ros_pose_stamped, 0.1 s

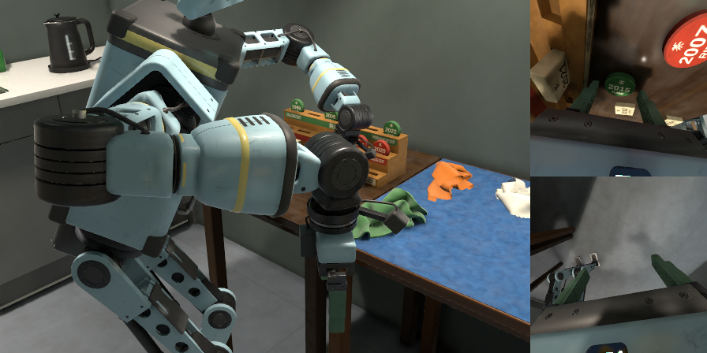R 336 -507 957, 0 0 -100, 0 -100 0, 110. L 409 290 786, -33 26 -91, -60 -80 -1, 68. Base. Camera 261 -1139 1442, -2 91 -42, 100 1 -4
right_pose: {position: {x: 0.3357, y: -0.5068, z: 0.9567}, orientation: {x: 1.000, y: 0.000, z: 0.000, w: 0.000}}
right_gripper: {position: 0.1100}
left_pose: {position: {x: 0.4085, y: 0.2896, z: 0.7863}, orientation: {x: -0.926, y: 0.309, z: 0.204, w: 0.071}}
left_gripper: {position: 0.0679}
base: {forward: 0.0000, left: 0.0000, turn_left: 0.000}

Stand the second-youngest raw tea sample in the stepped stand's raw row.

right_pose: {position: {x: 0.3356, y: -0.5069, z: 0.9567}, orientation: {x: 1.000, y: 0.000, z: 0.000, w: 0.000}}
left_pose: {position: {x: 0.4084, y: 0.2897, z: 0.7787}, orientation: {x: -0.926, y: 0.309, z: 0.203, w: 0.071}}
base: {forward: -0.0001, left: 0.0001, turn_left: 0.000}
